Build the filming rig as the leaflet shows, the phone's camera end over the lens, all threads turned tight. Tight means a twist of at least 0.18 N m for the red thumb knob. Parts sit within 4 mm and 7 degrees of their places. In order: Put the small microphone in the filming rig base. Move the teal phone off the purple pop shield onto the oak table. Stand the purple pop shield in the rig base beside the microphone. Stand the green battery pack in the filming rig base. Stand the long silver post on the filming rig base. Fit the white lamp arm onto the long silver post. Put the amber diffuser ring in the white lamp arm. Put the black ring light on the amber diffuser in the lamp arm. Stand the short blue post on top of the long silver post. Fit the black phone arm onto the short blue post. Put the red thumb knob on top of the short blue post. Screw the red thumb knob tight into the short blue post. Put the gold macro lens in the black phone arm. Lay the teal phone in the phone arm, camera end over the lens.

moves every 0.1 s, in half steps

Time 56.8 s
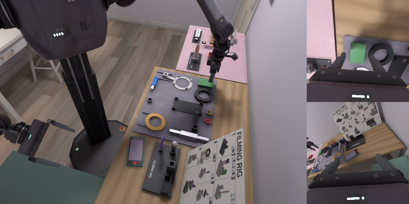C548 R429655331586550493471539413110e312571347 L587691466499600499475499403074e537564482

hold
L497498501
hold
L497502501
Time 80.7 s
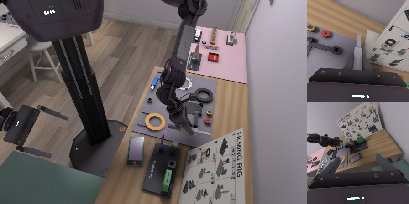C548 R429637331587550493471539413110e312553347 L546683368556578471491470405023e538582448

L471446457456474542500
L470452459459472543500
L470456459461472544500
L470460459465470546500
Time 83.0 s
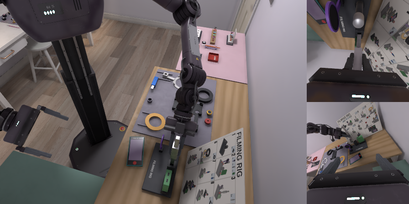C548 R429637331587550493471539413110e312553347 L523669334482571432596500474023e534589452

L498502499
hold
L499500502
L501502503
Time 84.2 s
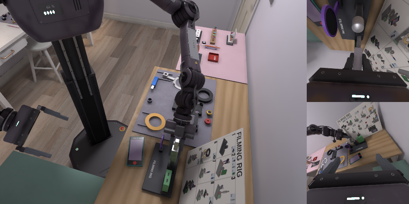C548 R429637331587550493471539413110e312553347 L523673334481570431596500474023e533591450

L498510504
L498510504
L500508504
L500508504
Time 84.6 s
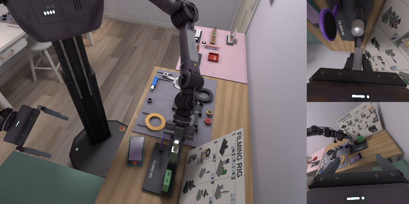C548 R429637331587550493471539413110e312553347 L523676334481570431596499473023e532592450

L500510504
L500510504
L500510504
L500508504
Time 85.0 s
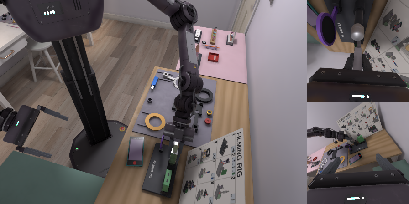C548 R429637331587550493471539413110e312553347 L523678334481570431596499473023e531593449

L500508504
L500510504
L500510504
L500510504
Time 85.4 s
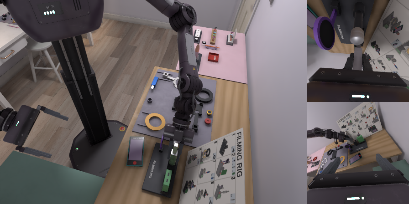C548 R429637331587550493471539413110e312553347 L523681334481570431596499473023e530594448

L500510504
L500510504
L500508504
L500508504
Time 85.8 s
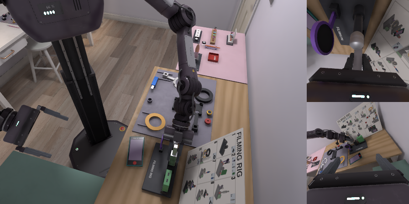C548 R429637331587550493471539413110e312553347 L523683334482570431596499473023e530595447

L500508504
L500508504
L500506504
hold
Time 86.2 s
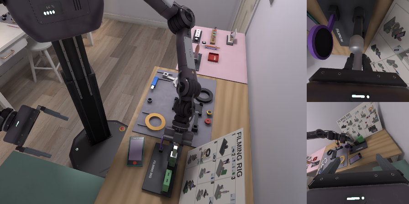C548 R429637331587550493471539413110e312553347 L523685334481570431596499473023e529596446

hold
hold
L500498504500500500514
hold
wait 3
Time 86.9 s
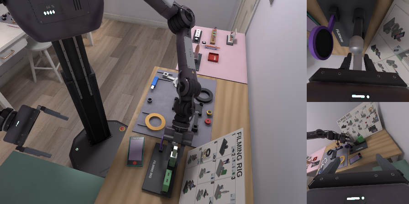C548 R429637331587550493471539413110e312553347 L523685334481570431596499473037e529596446

hold
L501490507
L505476519
L507460538
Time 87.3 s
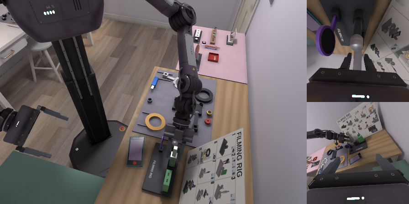C548 R429637331587550493471539413110e312553347 L523682337482570431596499474037e530595449

L510450552501500498500
L508452576509502495500e528446556
L502462606519502491500e527434562
L497472623527502488500e521430562
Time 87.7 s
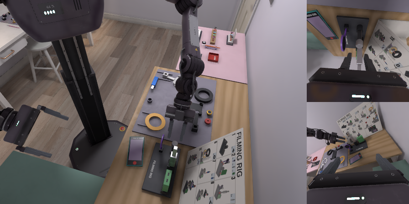C548 R429637331587550493471539413110e312553347 L525672356485578439596497473037e536583463

L492482629532504486500
L491490631535504485514
L490494633538504484500
L490498633538504484500
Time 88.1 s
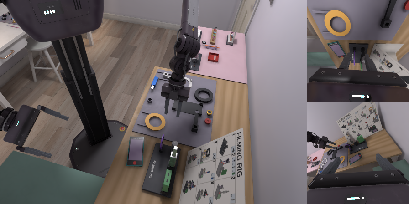C548 R429637331587550493471539413110e312553347 L523670385494592462595493469048e538568474

L489502635538504484500
L491506636539504486500
L491508636539506486500
L491510636539506486500
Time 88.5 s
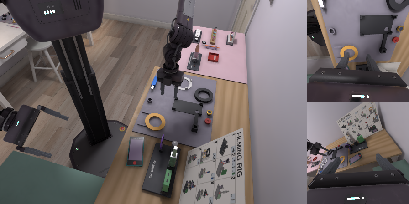C548 R429637331587550493471539413110e312553347 L521671414504599490593492463051e537559480

L491512636538504488500
L490516633538504488500
L490520633538504488500
L491524631536504487500
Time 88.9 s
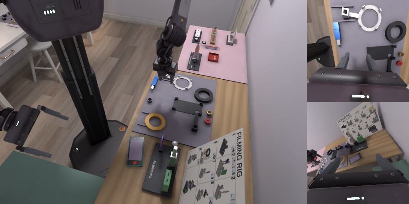C548 R429637331587550493471539413110e312553347 L520675443514598517591495459051e537557482

L490526633538504488500
L490532629537504490500
L495538622533504490500
L498540600525504493500
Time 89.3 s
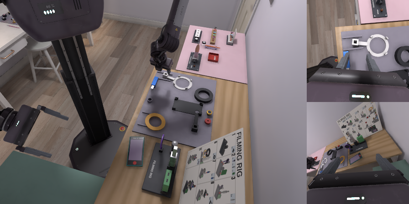C548 R429637331587550493471539413110e312553347 L518683470522589541589499455051e536563482

L504542565514502497500
L505534533
L503514512
hold
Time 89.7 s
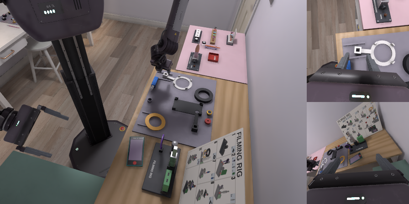C548 R429637331587550493471539413110e312553347 L520688477522587544589500454051e535567482

hold
L497500501
L500508504501500498500
L503522512
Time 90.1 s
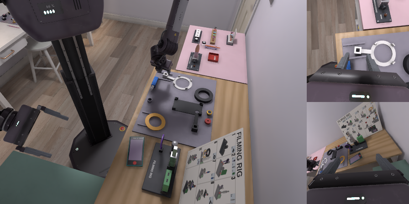C548 R429637331587550493471539413110e312553347 L520690477523587545589500454051e535567482

L507534518
L509540524
L510540522e499518493
L507532518
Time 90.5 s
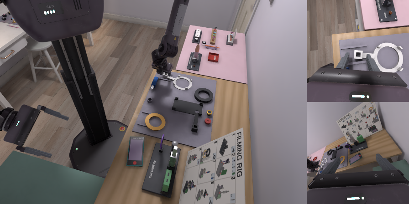C548 R429637331587550493471539413110e312553347 L522698482523586545589500454051e534571481

L508522512
L502516510
L499512506
L500504504
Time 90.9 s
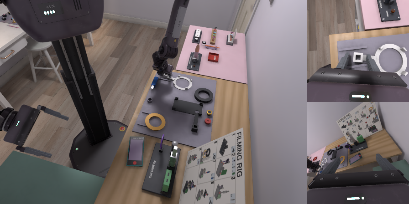C548 R429637331587550493471539413110e312553347 L523702484523586545589500454051e533573481

hold
hold
L500498500501500498462
hold
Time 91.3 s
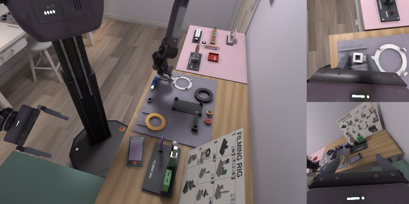C548 R429637331587550493471539413110e312553347 L523702483524586545589499454051e533573481

L497500501
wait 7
L497500501
hold
hold
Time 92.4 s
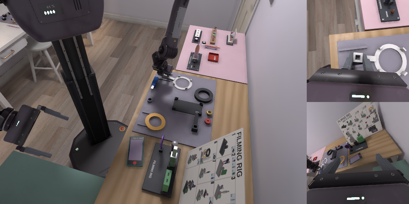C548 R429637331587550493471539413110e312553347 L523702484524586545589499454027e533574481

L496480500
L496460498
L501444487499508502500
L501438468497518507500
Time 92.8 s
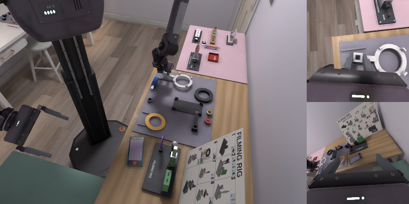C548 R429637331587550493471539413110e312553347 L522694482524587544588500452027e535568482

L500444435495534515500
L500456406494548524500
L501464393493556525500
L501468392493558525500
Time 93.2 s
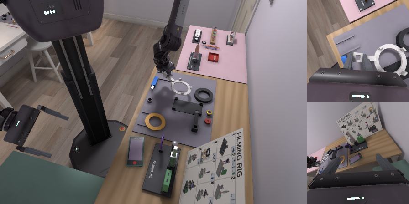C548 R429637331587550493471539413110e312553347 L523684463522592533566511426027e536561482

L499468393491558525500
L497468392490558522500
L499466393489560519500
L499466393488560519500
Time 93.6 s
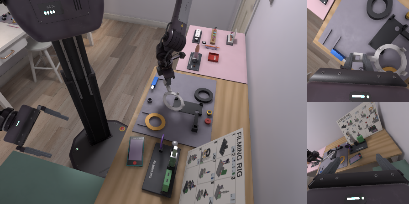C548 R429637331587550493471539413110e312553347 L522677439517597518524513404027e537561480

L499466393487560516500
L499468393486560511500
L500466391487562510500
L500466391485562509500
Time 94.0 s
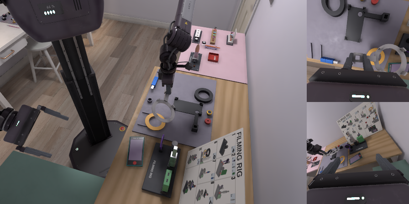C548 R429637331587550493471539413110e312553347 L522670415511599502477505403027e538565475

L499466393484560506500e510514467
L499464393483560504500
L499464393482562501500
L498466394480562500500
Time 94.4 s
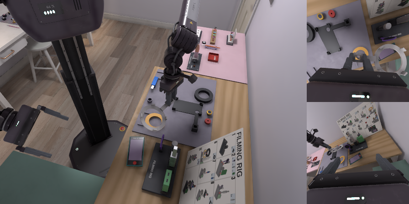C548 R429637331587550493471539413110e312553347 L522662391504599487435493424027e540569467

L499464393479560498500
L501462393478560495500
L501462393477560492500
L499462393476558490500
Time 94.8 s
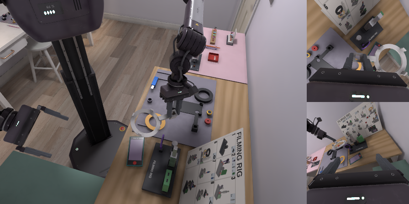C548 R429637331587550493471539413110e312553347 L522655367498596471408487463027e541573458

L499462393477558488500
L498464394476558485500
L499468397474556484500
L500478406477552488500
